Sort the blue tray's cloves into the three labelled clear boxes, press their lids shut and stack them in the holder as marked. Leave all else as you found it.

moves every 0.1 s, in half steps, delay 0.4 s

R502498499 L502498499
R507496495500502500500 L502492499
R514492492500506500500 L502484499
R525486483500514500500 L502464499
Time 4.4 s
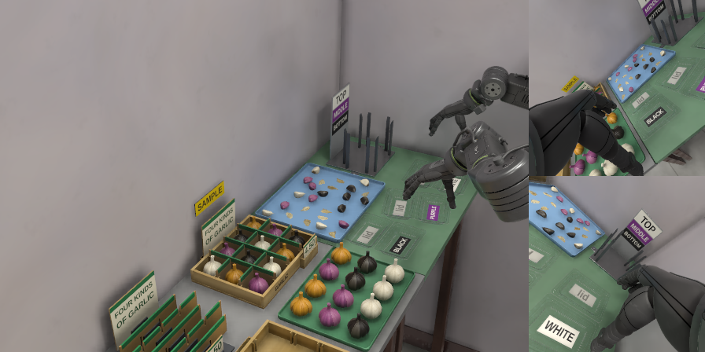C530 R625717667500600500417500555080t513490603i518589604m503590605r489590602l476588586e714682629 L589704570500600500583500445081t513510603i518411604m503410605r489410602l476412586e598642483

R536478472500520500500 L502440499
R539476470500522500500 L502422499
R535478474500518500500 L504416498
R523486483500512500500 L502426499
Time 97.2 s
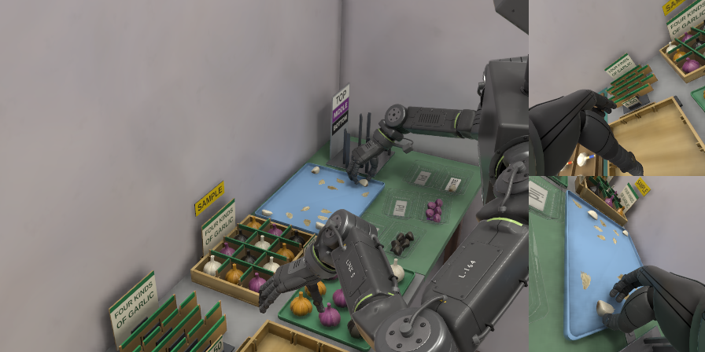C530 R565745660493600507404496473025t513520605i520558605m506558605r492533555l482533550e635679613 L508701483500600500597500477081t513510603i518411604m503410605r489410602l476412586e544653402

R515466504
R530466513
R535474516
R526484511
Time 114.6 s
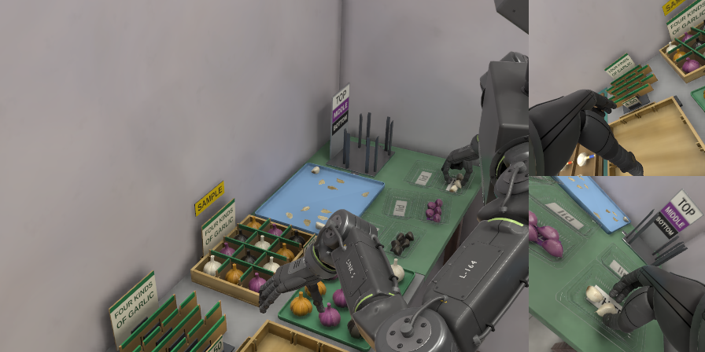C530 R631746657500600500412500547024t512521605i520558606m506557605r492533554l482533549e674675583 L508701482500600500597500477081t513510603i518411604m503410605r489410602l476412586e544653402

R374494495
R370496497501504502500
R370498497501504502500
R372498500501504502500
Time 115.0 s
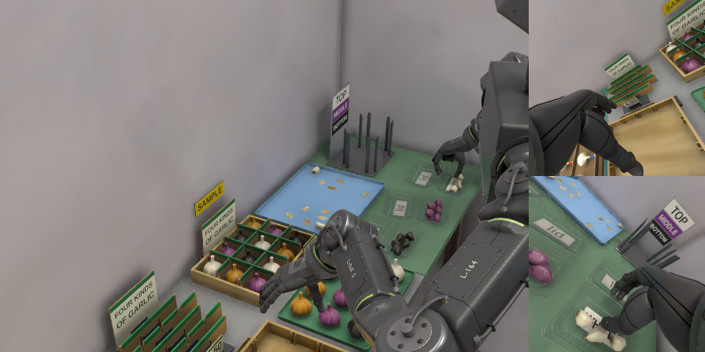C530 R622739657499600500414499551035t512515605i520563606m506563605r492533555l482533550e675675584 L508701482500600500597500477081t513510603i518411604m503410605r489410602l476412586e544653402

R372498507502504504500
R373496517502504504500
R375498529501504502500
R379498543501504502500
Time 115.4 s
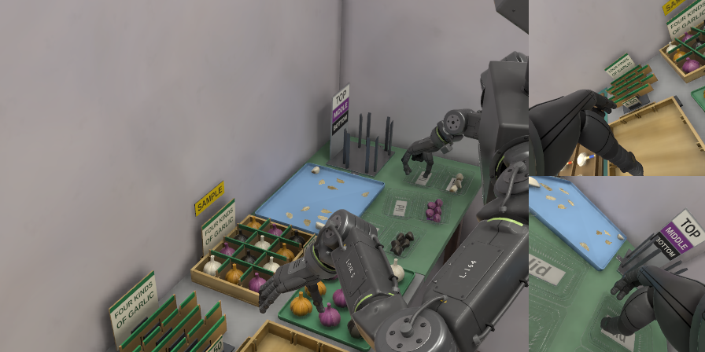C530 R599739657499600500415499553036t512515605i520564606m506563605r492533555l482533550e666681589 L508701482500600500597500477081t513510603i518411604m503410605r489410602l476412586e544653402

R386496555503504501500
R392496563503504501500
R395496569503504501500
R396498566501504502500
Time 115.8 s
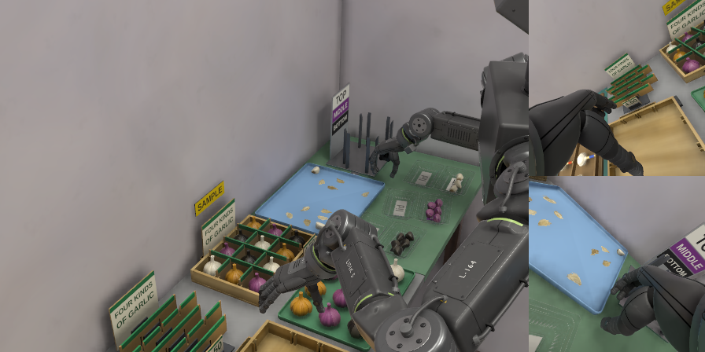C530 R577739659498600501417498555036t512515605i520564606m506563605r492533555l482533550e651686597 L507701482500600500597500477081t513510603i518411604m503410605r489410602l476412586e544653402

R398500557502504504500
R409500546502504504500
R429502528
R452500514
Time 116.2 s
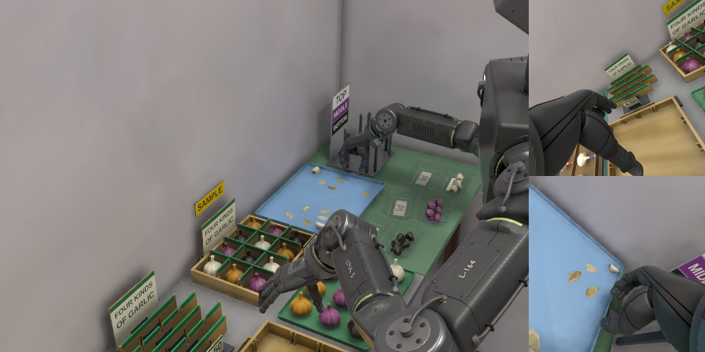C530 R557739670498600501418497557036t512515605i520564606m506563605r492533555l482533550e631686607 L507701482500600500597500477081t513510603i518411604m503410605r489410602l476412586e544652402

hold
R491498499
R499498498500502500500
hold
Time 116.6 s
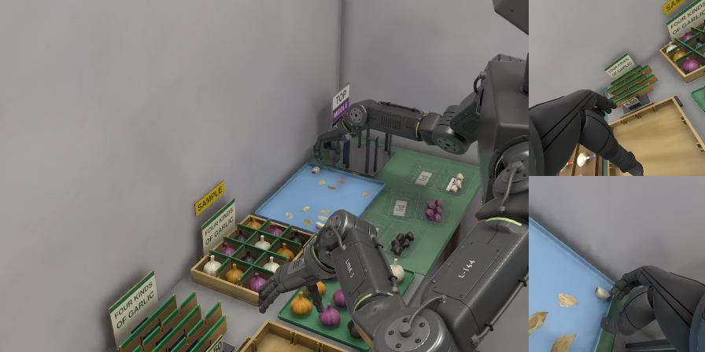C530 R540739679497600502419496559036t512515605i520564606m506563605r492533555l482533550e611682612 L507702483500600500597500477081t513510603i518411604m503410605r489410602l476412586e544652402

hold
hold
R497506497t500506500i500495500m500496500
R492516497t501506499i499497499m500498499
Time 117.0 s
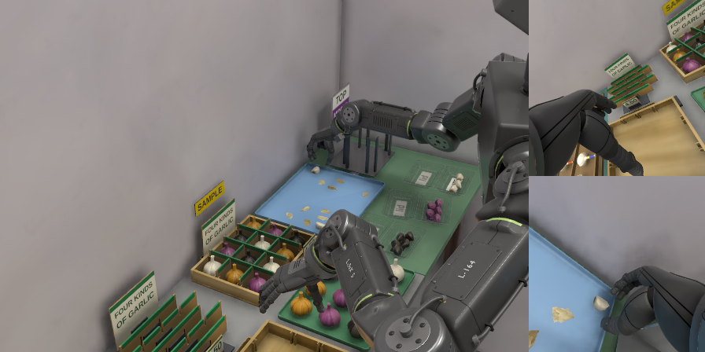C530 R537739680496600502420496559036t512515605i520564606m506563605r492533555l482533550e606681612 L508701482500600500597500477081t513510603i518411604m503410605r489410602l476412586e544652402

R490528498t501507499i499496499m500497499r499501498l500500498
R490534498t500504500i500495500m500496500r499500501l501500500
R494532496t500503500l500500501
R497526497i500496500m500496500l500500501
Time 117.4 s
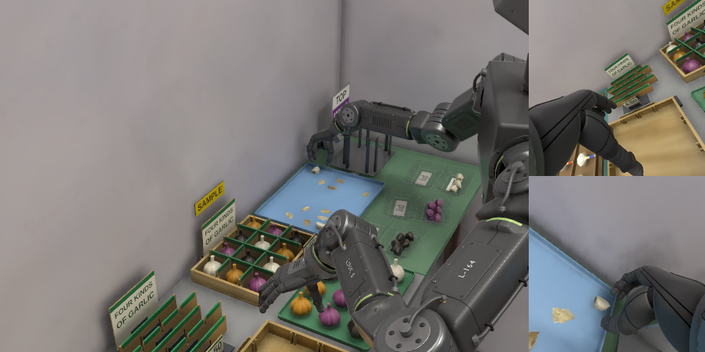C530 R537740680497600502420496560032t512517605i520561606m506562605r492533555l482533550e606681612 L508701482500600500597500477081t513510603i518411604m503410605r489410602l476412586e544652402

Rt500504500i500494500m500495500
R502506499i500494500m500495500
Ri500495500m500495500
Rt500504500i500494500m500495500
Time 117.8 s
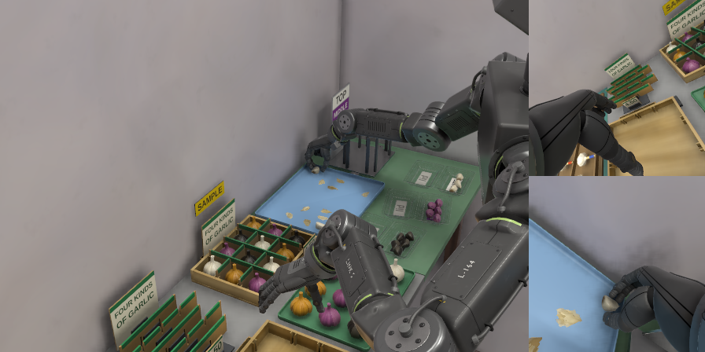C530 R535746680497600502420496560022t513523604i520556606m506558605r491533555l482533550e601680612 L507702482500600500597500477081t513510603i518411604m503410605r489410602l476412586e544652402

Rt500501499i500498499m500499499
Rt500505499i499497499m500499499r500501498l500500498
Rr500500497
Rt500506499i499497499m500498500l501500498
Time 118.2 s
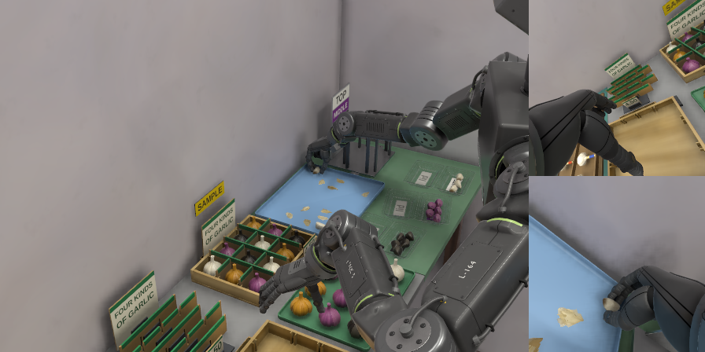C530 R535747680496600502420496560015t513524605i520551606m506553605r491533556l482533550e599679612 L508701482500600500597500477081t513510603i518411604m503410605r489410602l476412586e544652402

Rr500500498l501500498
R502500499
R504488498
R507472497r500501498l500501499
R525454487502498499500
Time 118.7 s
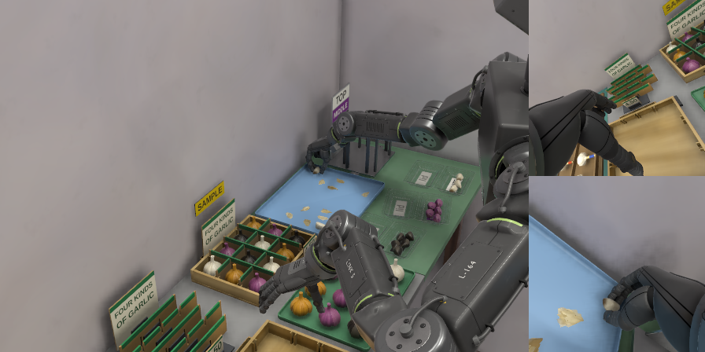C530 R535747680497600502420496560014t513525604i520551606m506552605r491533553l482533548e599679612 L508701482500600500597500477081t513510603i518411604m503410605r489410602l476412586e544652402

R549448473
R580460453500496500500e622536481
R602478439498494501500e635534471
R617492433497494499500e638526463
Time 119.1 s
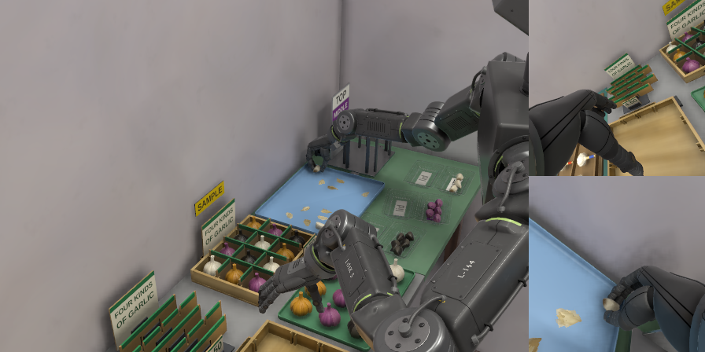C530 R535744680497600502420496560014t513525604i520551606m506552606r491534551l482533547e601680611 L507702483500600500597500477081t513510603i518411604m503410605r489410602l476412586e544652402

R621498433497494499500e634514458
R623498437499494498500
R625498442499494498500
R630500449499494498500
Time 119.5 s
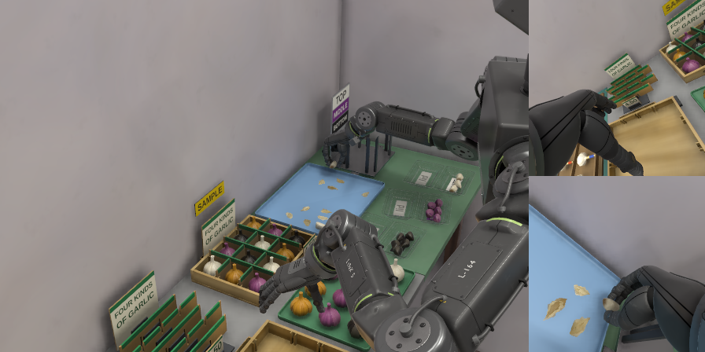C530 R549738672497600503418496557014t513525604i520551606m506552606r491534551l482534546e620686609 L508701482500600500597500477081t513510603i518411604m503410605r489410602l476412586e544652402

R632500459497494497500
R635500469497494497500
R638500476497494497500m499497498
R640500486499494498500
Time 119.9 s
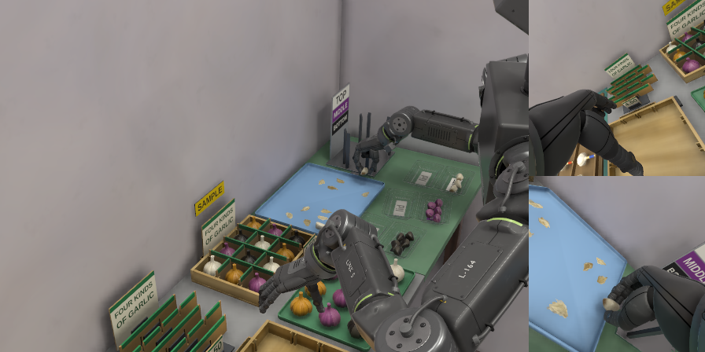C530 R570738661497600502416497555014t513525604i520551606m506552606r491534551l482534546e644687601 L508701482500600500597500477081t513510603i518411604m503410605r489410602l476412586e544652402

R638498493499494498500
R639498495499494498500e563462458
R636500497499494498500
R618514495
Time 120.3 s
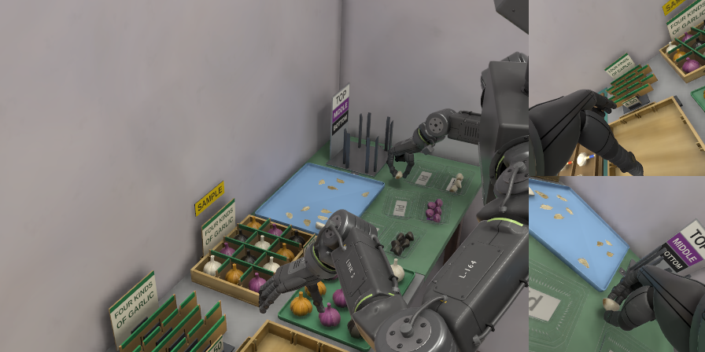C530 R593738656499600501414498552014t513525604i520551606m505552605r491534551l482534546e662682592 L508701482500600500597500477081t513510603i518411604m503410605r489410602l476412586e544653402

R592526498499496498500t501504499i500498499m500499500
R558536497t500501500i500499500
R530536498t500499500i500501500m500501500
R508526499t500499500i500501500m500501500
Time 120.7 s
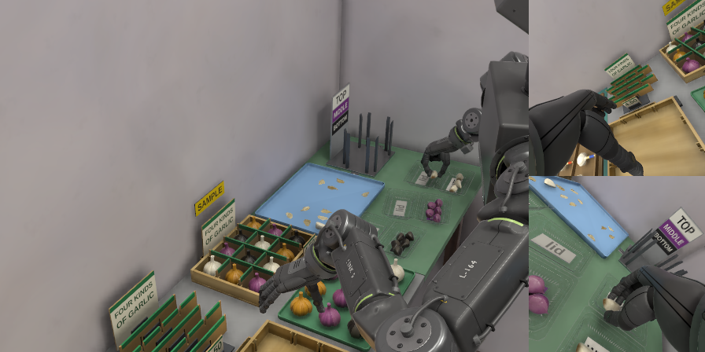C530 R617738655499600501412499548014t513525605i520551606m505552605r491534551l482534546e674675585 L508701482500600500597500477081t513510603i518411604m503410605r489410602l476412586e544653402

R502512499t500498500i500502500m500502500
Rt500497500i500503500m500503500
Ri500506500m500503500r500500501l500500501
Rt500499500m500503500r500499502l500499502
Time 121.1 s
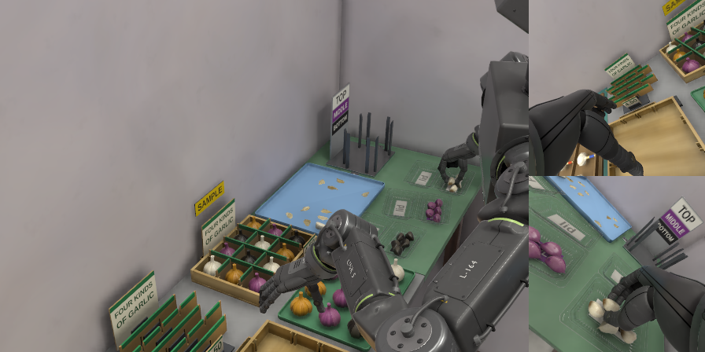C530 R627744654500600500412500547016t513523605i520551606m505553605r491534551l482534546e675675582 L508701482500600500597500477081t513510603i518411604m503410605r489410602l476412586e544653402

Ri500503500r500499503
Rl501499502
R499500498r500500502
Rl500500501
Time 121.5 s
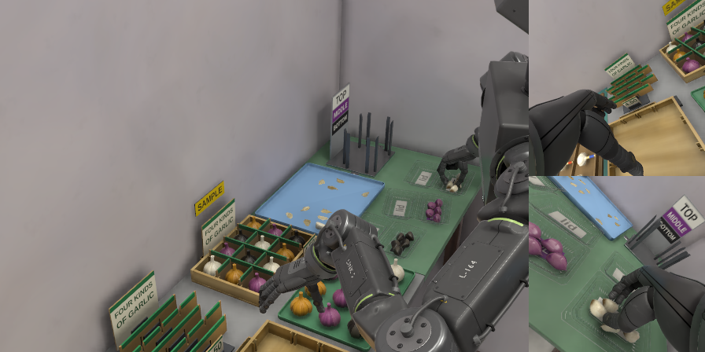C530 R627745654500600500412500547022t512521605i520556606m505556605r491534551l482534547e675676582 L508701482500600500597500477081t513510603i518411604m503410605r489410602l476412586e544653402

Rr500500501l500500501
R500498500r500500501
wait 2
R499486498500496500500
R494474496500492500500t500498500i500502500m500503500
R470462487501482502500t500494500i500506500m500507500
R443462472499474503500
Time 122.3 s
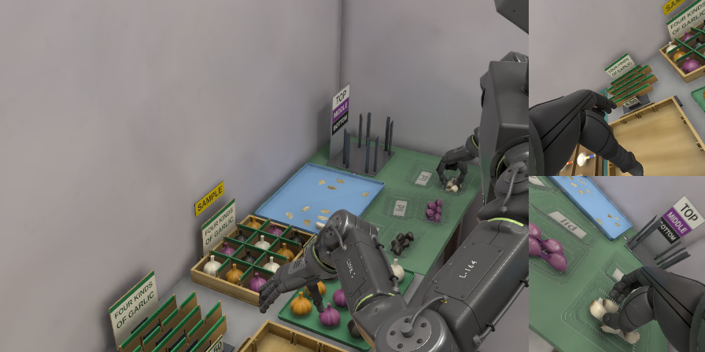C530 R626745654500600500412500547023t512521605i520557606m505557605r492533555l482533550e675676582 L508701482500600500597500477081t513510603i518411604m503410605r489410602l476412586e544653402

R413472459499470503500
R394486450499470503500
R383494445501470502500
R380498443501470502500
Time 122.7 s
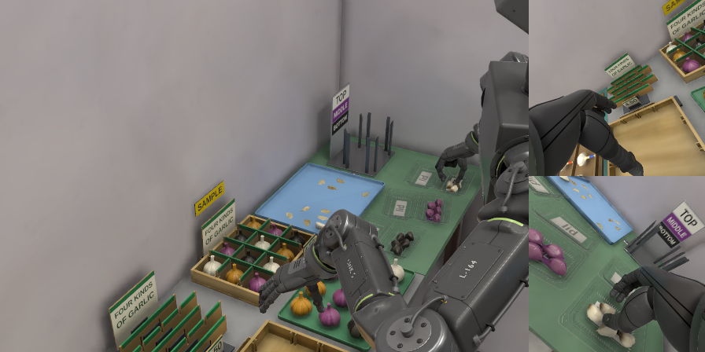C530 R625742654500600500410500543027t512519605i520559606m505560605r492533555l482533550e676674582 L508701482500600500597500477081t513510603i518411604m503410605r489410602l476412586e544653402

R380498443499468503500
R380498443499468503500
R381498444499470503500
R381498444499470503500
